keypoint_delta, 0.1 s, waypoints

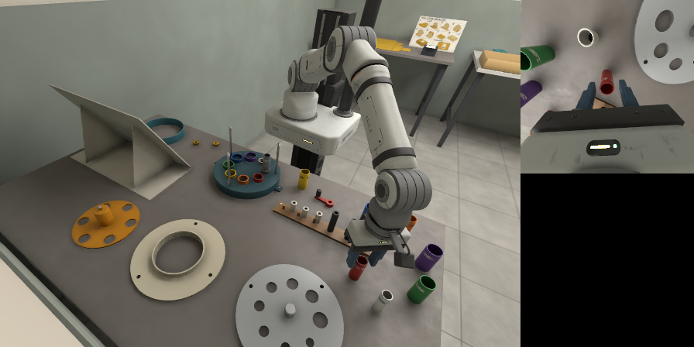R 257 510 321, 0 100 1, -100 0 -9, 43. Base. Camera 578, 3 63 77, 100 -5 0

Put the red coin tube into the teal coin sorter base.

R500504500491500499509500501 B500500500
